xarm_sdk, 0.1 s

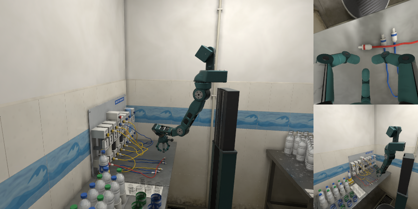R 333 -266 65, -3 12 -99, 87 50 3, 30, tips 0 -23 136, 20 12 136, -21 12 136. Base. Camera 489 1416 849, -5 -98 -20, -100 5 1
arm.set_servo_cartesian([333.5, -266.1, 65.1, 178.0, -7.0, 120.2])
arm.set_gripper_position(175)
arm.move_thumb(0.0, -23.4, 136.2)
arm.move_index(20.2, 11.7, 136.2)
arm.move_middle(-20.6, 11.9, 136.1)
base.move(0.0, 0.0, 0.0)

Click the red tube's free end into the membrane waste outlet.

arm.set_servo_cartesian([327.8, -264.8, 52.2, 178.2, -7.5, 117.7])
arm.set_gripper_position(176)
arm.move_thumb(0.0, -23.3, 136.0)
arm.move_index(20.4, 11.2, 136.3)
arm.move_middle(-21.2, 12.5, 135.8)
